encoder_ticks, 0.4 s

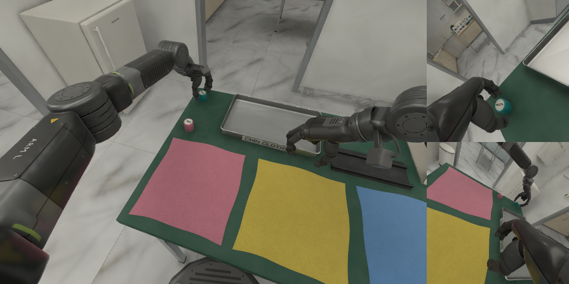R joints 54 63 -46 124 83 -69 -4, 396 -194 107, 0 0 -100, 55 84 0, 52, tips 15 13 124, 24 80 125, 6 81 125, -10 40 66, -22 39 60. L joints 83 13 -82 35 85 -49 -8, 717 115 37, 0 0 -100, -88 47 0, 51, tips 15 -14 125, 24 -80 126, 7 -80 125, -10 -40 66, -21 -39 60. Torso joints 283. Base. Head 6 49. Camera 94 6 518, 62 7 -78, 10 -100 -1
2662,2769,1526,3459,2995,1265,2002,52,15,13,124,24,80,125,6,81,125,-10,40,66,-22,39,60,2991,2191,1117,2446,3010,1495,1957,51,15,-14,125,24,-80,126,7,-80,125,-10,-40,66,-21,-39,60,283,0,0,2048,2112,2602

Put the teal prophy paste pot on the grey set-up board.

2662,2769,1526,3459,2995,1265,2002,52,15,13,124,24,80,125,6,80,125,-10,40,66,-21,39,60,2987,2187,1118,2440,3010,1498,1953,51,15,-14,125,24,-80,126,7,-80,125,-10,-40,66,-21,-39,60,283,0,0,2048,2114,2601
